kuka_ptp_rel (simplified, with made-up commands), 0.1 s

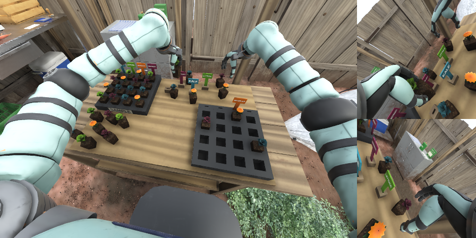R joints 82 32 -40 56 82 -83 33, 707 -118 120, -1 0 -100, 91 40 -1, 64, tips 12 1 104, 18 77 105, 3 78 105. L joints 84 46 -50 85 87 -91 65, 637 118 161, 1 0 -100, -96 27 -1, 29, tips 13 -17 104, 18 -58 105, 4 -59 106. Torso joints 214. Base. Head 10 46. Camera 157 15 465, 56 12 -82, 17 -98 -3

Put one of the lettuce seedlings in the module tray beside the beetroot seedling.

R: PTP_REL {A1 0.95, A2 -1.66, A3 -0.12, A4 -3.47, A5 -0.47, A6 1.39, A7 -2.00}
R: GRIP(63.8)
L: PTP_REL {A1 1.29, A2 -0.74, A3 -1.64, A4 3.28, A5 0.43, A6 -3.11, A7 7.38}
L: GRIP(13.8)
